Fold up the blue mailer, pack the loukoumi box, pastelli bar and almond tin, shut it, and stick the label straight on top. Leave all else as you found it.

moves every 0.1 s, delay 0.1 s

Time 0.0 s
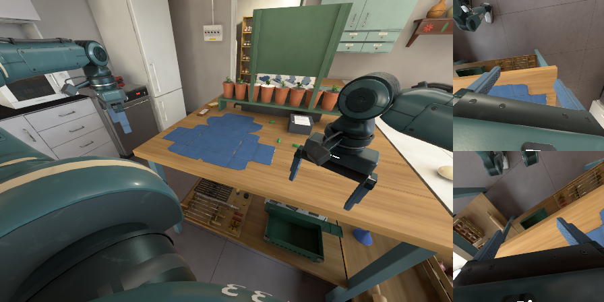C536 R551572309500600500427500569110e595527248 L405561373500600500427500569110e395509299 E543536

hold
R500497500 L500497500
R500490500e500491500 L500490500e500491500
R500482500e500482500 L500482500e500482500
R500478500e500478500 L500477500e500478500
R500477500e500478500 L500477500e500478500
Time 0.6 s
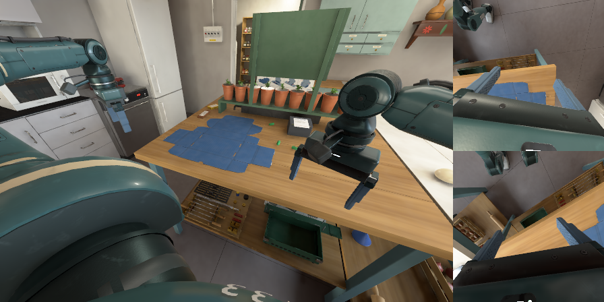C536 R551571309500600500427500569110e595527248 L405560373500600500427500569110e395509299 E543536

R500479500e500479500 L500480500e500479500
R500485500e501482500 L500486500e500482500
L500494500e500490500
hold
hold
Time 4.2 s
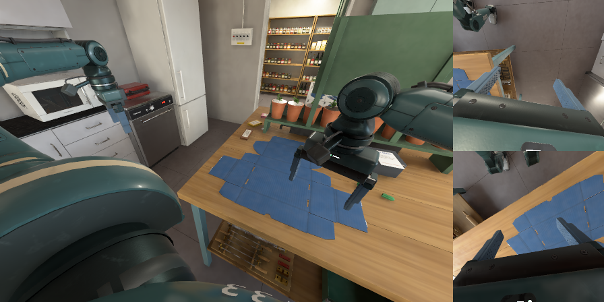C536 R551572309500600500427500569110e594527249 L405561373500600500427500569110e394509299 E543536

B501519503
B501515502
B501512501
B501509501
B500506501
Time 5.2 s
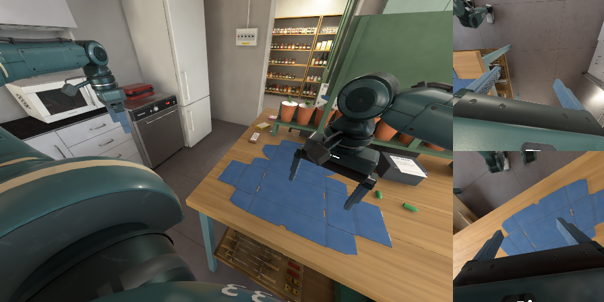C536 R551572309500600500427500569110e595527248 L405561373500600500427500569110e395509299 E543536

hold
hold
E498501
E481505
E452513
E419522
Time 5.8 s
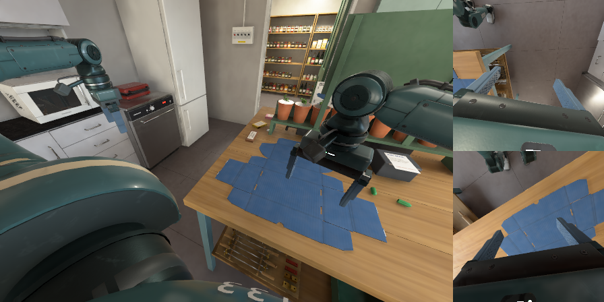C537 R545571313500600500422500563110e593526255 L394560366500600500422500563110e390509291 E539537

E395529
E389531
E403527
E434518
hold
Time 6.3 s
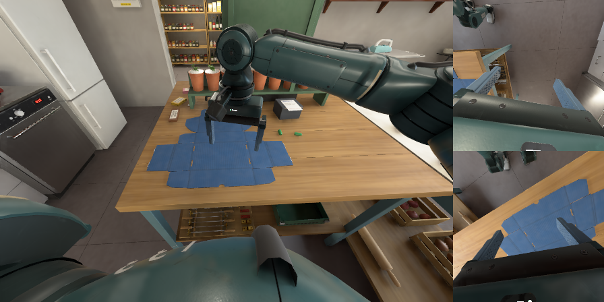C545 R496568326500600500401500515110e566523301 L339557296500600500401500515110e373506230 E509545

hold
hold
hold
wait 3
R500500501
R502502503501500500500
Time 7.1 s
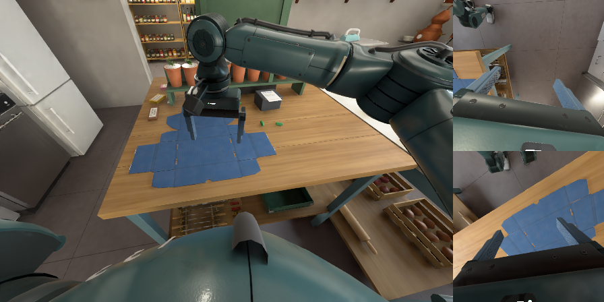C546 R491568326500600500401500510110e563523304 L336557289500600500401500511110e373505224 E506546

R504504507503500500500
R507507512505499500500
R509509516508499500500
R512511520509499499500e510508500
R515512524511498499500e512511500
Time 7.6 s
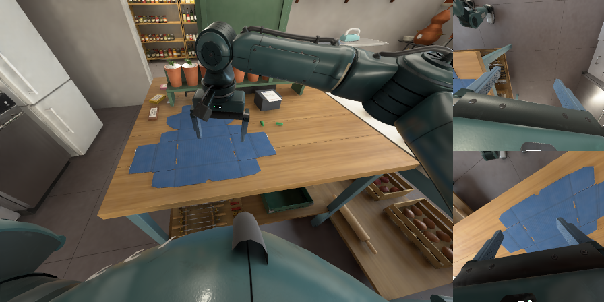C546 R495572334500599511400499509110e567525304 L336557289500600500401500511110e373505224 E506546

R517513527513497498500e515511499
R520514530515496498500e515511499
R522514531516495497500e517513498
R524514532517494496500e521515496
R526513532518493495500e521513495
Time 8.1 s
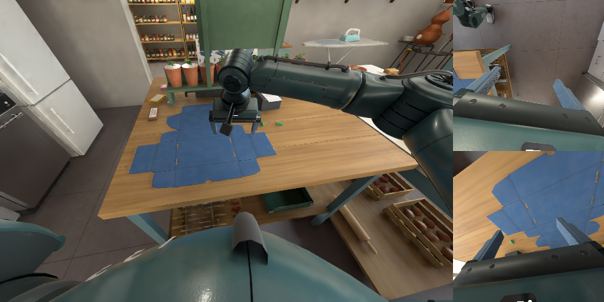C546 R507580350503592539400503500110e576533303 L336557289500600500401500511110e373505224 E506546

R527511530519492494500e522515494
R527509528520491492500e524516493
R527508525520489491500e524516490 Le500502499
R526507521520488489500e524517489
R524504517520487488500e525517487
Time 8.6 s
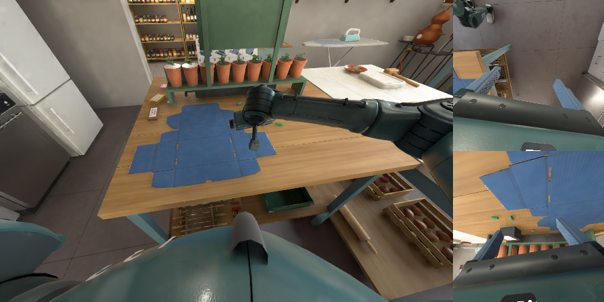C546 R522585365505570571404522485110e589541298 L336557289500600500401500511110e373506224 E506546

R521503511520485487500e525517485
R518502506520484486500e526515483
R515501500519484485500e524516482
R511500494518484484500e523515481
R507499489518483484500e521514480
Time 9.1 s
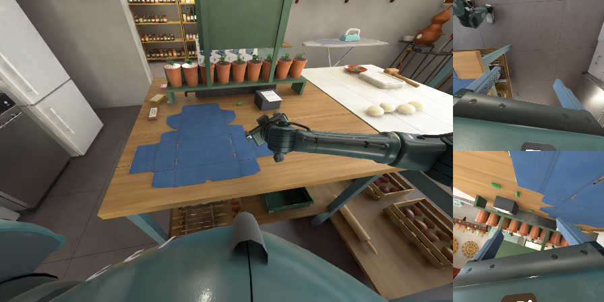C546 R531586367495540591421555471110e603550289 L336557289500600500401500511110e373506224 E506546

R504500484518483484500e522513478
R501500479517483484500e520511478
R498500475516483484500e519510477
R495500471515484484500e518509477
R494500469514485485500e516507478
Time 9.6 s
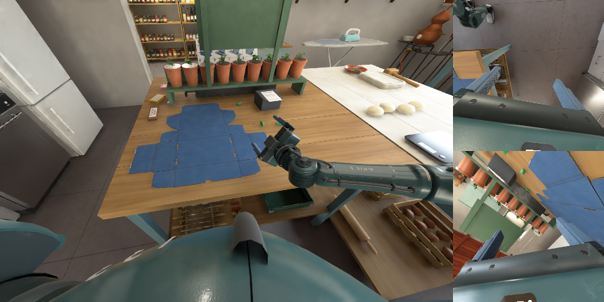C546 R531586354472515595453584472110e614556276 L336557289500600500401500511110e373506224 E506546

R493501468514485485500
R493501467513486486500
R493501467511487488500
R492500469511488489500
R493501471510490490500
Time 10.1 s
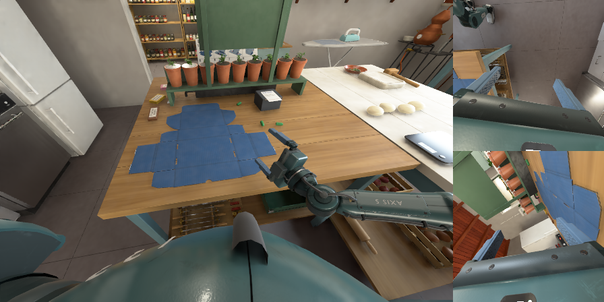C546 R527587336450504587482597486110e621557266 L336557289500600500401500511110e373506224 E506546

R494501473509491491500
R494501476508492492500
R495501480506493493500e505503487
R497501484505495495500e505502489
R497500488503496497500e503500493
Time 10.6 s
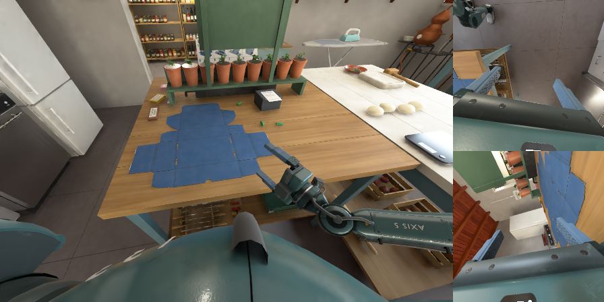C546 R524587323439500579498600498110e624558259 L336557289500600500401500511110e373506224 E506546

R498499493502498498500
R499500497501499499500
hold
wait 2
L500501501
L503505503500499499500
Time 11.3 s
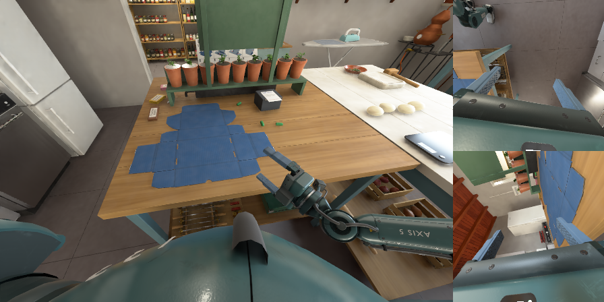C546 R524587321437500578500600500110e625558257 L336557289500600500401500511110e373506224 E506546

L507513507499498498500e496507504
L512521513499497498500e493513507
R500500500 L518528520498496497500e490521511
L525533525498495497500e488526516
L534537531498495497500e488529520
